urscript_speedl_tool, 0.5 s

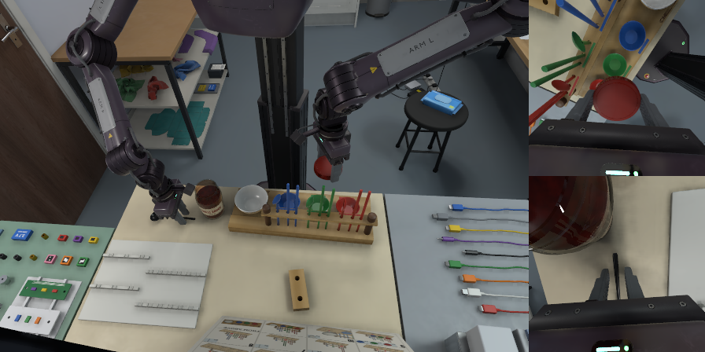R -322 817 529, 14 99 -1, -10 0 -99, 24. L 112 640 549, 0 100 0, -30 0 95, 71. Base. Camera 831, -7 77 63, 100 9 0

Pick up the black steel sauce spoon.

speedl(in_tool([-0.001, 0.001, -0.001, 0.00, 0.00, 0.00]), a=5) # right
rq_move(254) # right
speedl(in_tool([0.000, 0.000, 0.000, 0.00, 0.00, 0.00]), a=5) # left
rq_move(118) # left
set_base([0.000, 0.000, 0.000])
